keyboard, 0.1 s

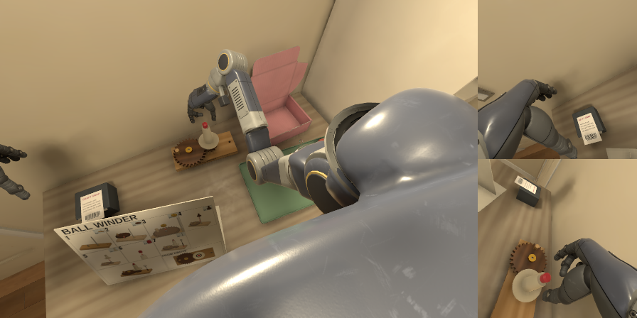R -131 558 469, 0 100 1, -100 0 -6, 45, tips 15 10 127, 21 86 128, 5 54 110, -10 40 66, -21 39 59. L -500 405 176, 0 100 0, 55 0 -84, 96, tips 15 12 123, 21 -106 124, 4 -106 125, -13 -107 122, -28 -104 102. Base. Head -33 62. Camera 795, 0 88 47, 100 0 0

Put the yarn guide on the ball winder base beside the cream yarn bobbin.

R> z25 thumb 0 -1 0 index -2 0 0 middle 0 -1 -5
